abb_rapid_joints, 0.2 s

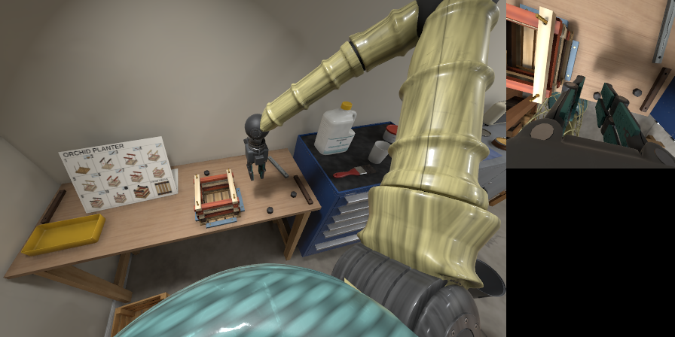R joints 139 43 20 125 106 47 -113, 592 -291 201, 0 1 -100, -23 -97 -1, 31. Torso joints 793. Base. Head -27 46. Camera 122 -37 782, 62 -32 -72, -45 -89 0
MoveAbsJ [138.6,42.5,20.3,124.8,106.3,46.7,-112.7], vmax, fine, tool0;
g_MoveTo 31.3;
Set_torso [792.6];
Set_base [0.0,0.0,0.0];
Set_head [-27.0,46.0];

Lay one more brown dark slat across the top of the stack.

MoveAbsJ [141.9,47.6,14.1,125.0,103.9,47.4,-117.9], vmax, fine, tool0;
